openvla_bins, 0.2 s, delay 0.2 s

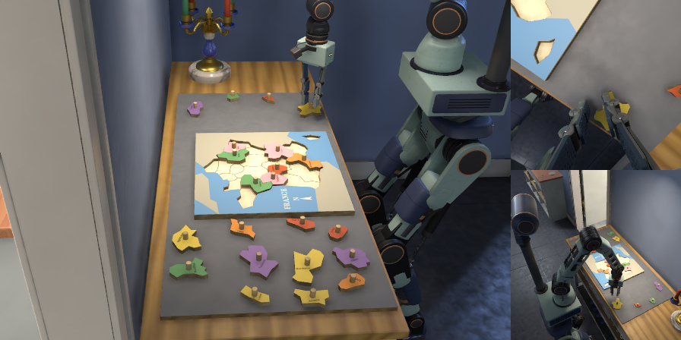R 168 -217 1719, -3 84 55, -83 -33 45, 25. Base. Camera 1650, 3 -83 -55

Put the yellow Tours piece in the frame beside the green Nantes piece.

129 126 140 128 128 128 45 128 128 128
